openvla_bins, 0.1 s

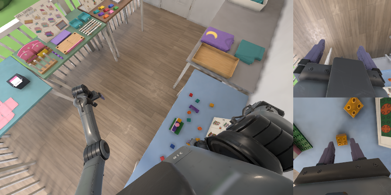R 378 399 836, 0 32 95, 71 67 -23, 44. L -397 30 785, 0 32 95, 85 -50 17, 94. Base. Camera 1731, 0 -32 -95

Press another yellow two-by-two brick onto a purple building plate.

128 130 134 128 128 129 118 128 128 128 128 128 128 255 128 128 128
